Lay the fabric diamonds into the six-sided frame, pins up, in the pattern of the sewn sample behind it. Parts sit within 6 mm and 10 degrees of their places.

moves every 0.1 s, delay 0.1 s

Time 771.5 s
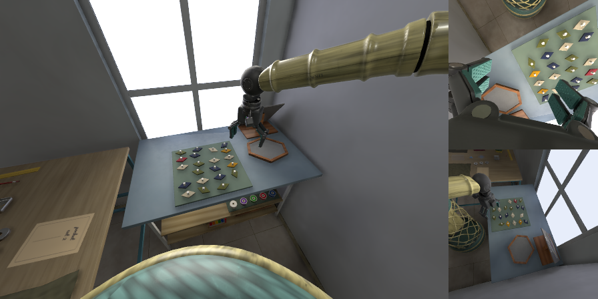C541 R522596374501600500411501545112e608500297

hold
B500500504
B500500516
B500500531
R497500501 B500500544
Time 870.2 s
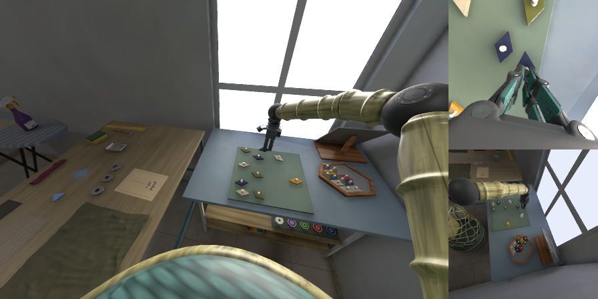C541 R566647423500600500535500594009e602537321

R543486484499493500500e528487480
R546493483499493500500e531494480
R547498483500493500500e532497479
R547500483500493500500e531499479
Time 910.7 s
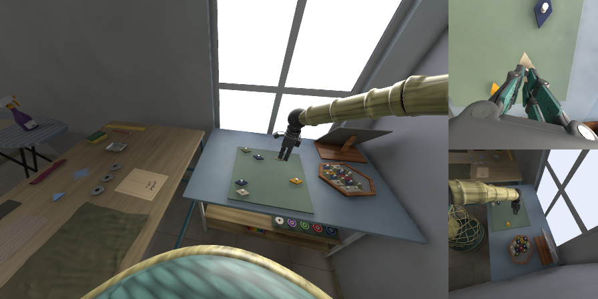C541 R582641395499600500554500584009e620517301

R551500498500504499500
R550500498500504500500e521506486
R550500498500504500500
R551500498500504499500
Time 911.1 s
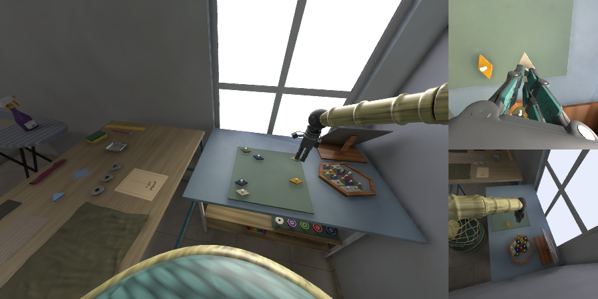C541 R605641394499600500559500580009e630520294

R551500498500504499500
R550500498500504500500
R550500498500504500500e515510490
R550500498500504499500e512508491
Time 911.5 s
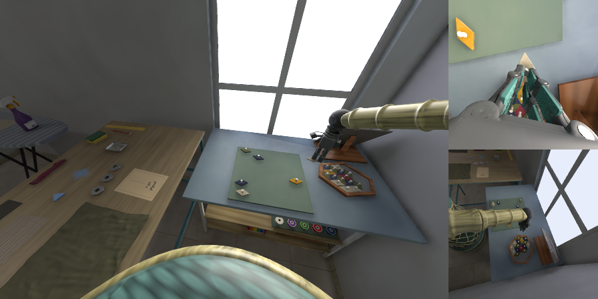C541 R627641393499600500564500577009e639525288

R551500498500504499500e513510491
R550500498500504499500e513512491
R551501498500504499500e512514493
R550504498500504500500e510516496
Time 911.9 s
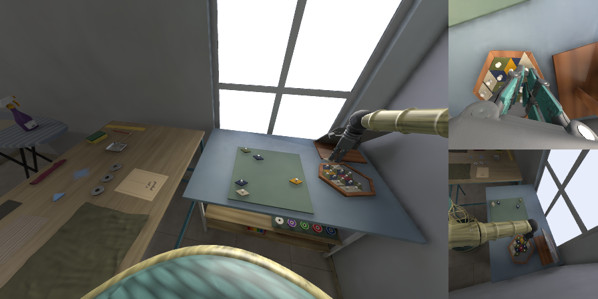C541 R650641392500600500569500572009e645530284

R547508498500504500500
R536513498500504499500
R523517498500504499500
R511515500
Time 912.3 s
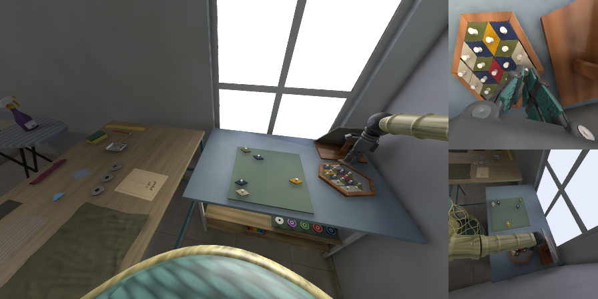C541 R670645391499600499573501568009e649538283

R503511500
R500505500
hold
hold
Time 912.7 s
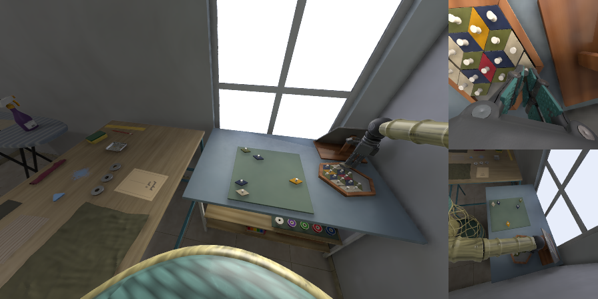C541 R673650391500600500575500567009e650542284

R500499500500501500500
hold
R499501501
R498505502
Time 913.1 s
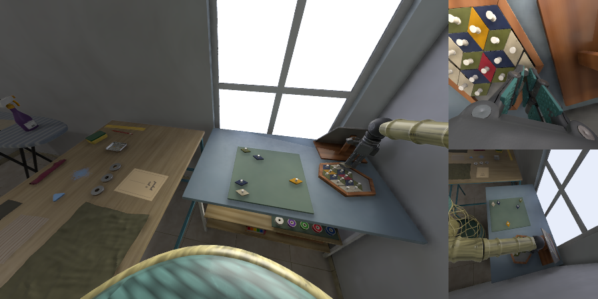C541 R673650391500600500575500566009e650541284

R498507502
R500509501
R500507500
R500505501
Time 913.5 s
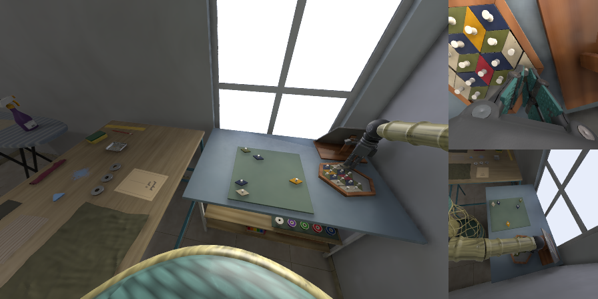C541 R673653391500600499575501566009e649544285

hold
hold
R499500501500500500513
hold
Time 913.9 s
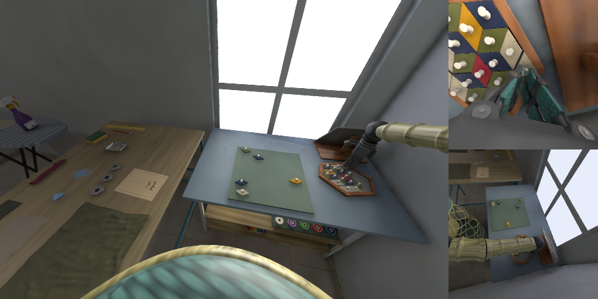C541 R673654392500600499575501566009e649545286

hold
hold
hold
hold
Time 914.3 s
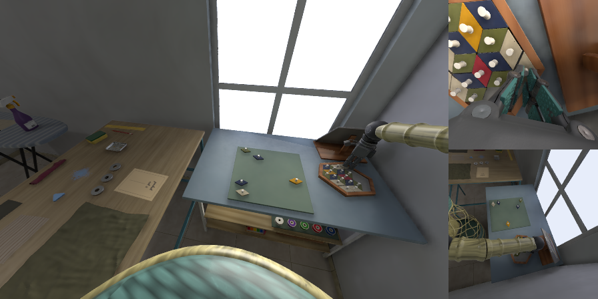C541 R673655392500600499575501566013e649545286

hold
hold
R500496499
R500490499
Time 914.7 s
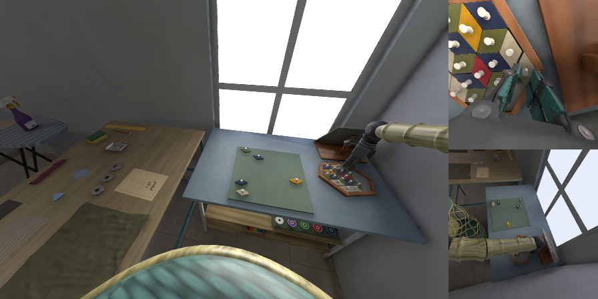C541 R673655392500600499575501566023e649545286

R496483498
R489477494501498500500
R478478488500496500500
R466484481500496500500e500470484
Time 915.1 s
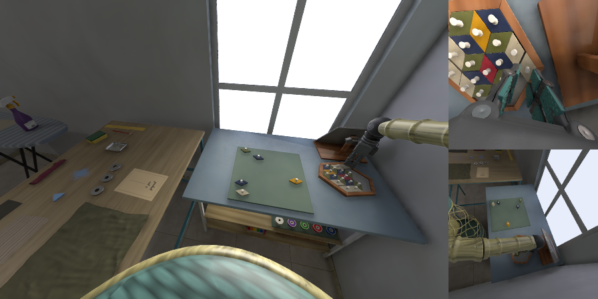C541 R671648390500600500574500567023e650540283

R458491478500495500500e498469485
R456496477499495500500
R454498478499496500500
R454500479500495500500
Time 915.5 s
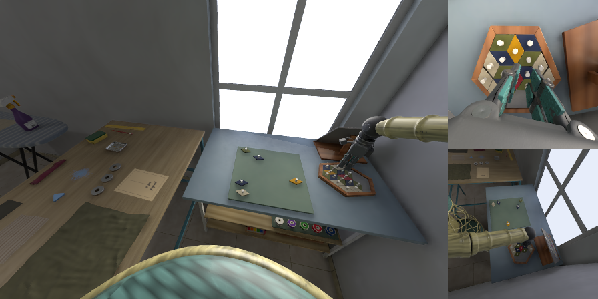C541 R655644382500600500569500572023e650527276

R453500480500495501500
R452499482499495501500
R452499484499495501500e489483502
R452500485499496500500
